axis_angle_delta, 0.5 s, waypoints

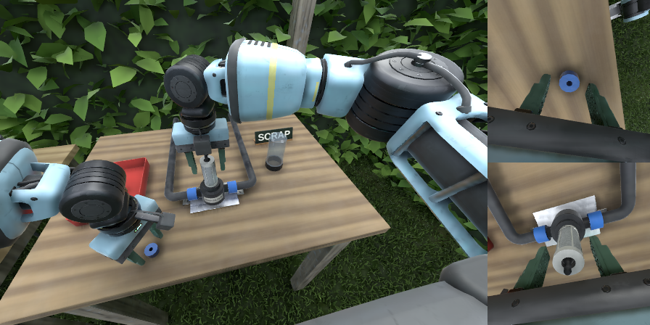R 531 2 131, 0 0 -100, -3 -100 0, 59. L 406 162 29, -1 0 -100, -85 52 1, 52. Base. Camera 202 -17 452, 70 -15 -69, -21 -98 0

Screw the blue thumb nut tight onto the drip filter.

right position: 0.3 -0.5 7.7; rotation: 0.70 0.28 0.65 0.1; gripper: 6.2
left position: 0.0 -0.1 -1.2; rotation: 0.56 -0.19 0.81 0.5; gripper: 0.0
base: 0.0 0.0 0.0
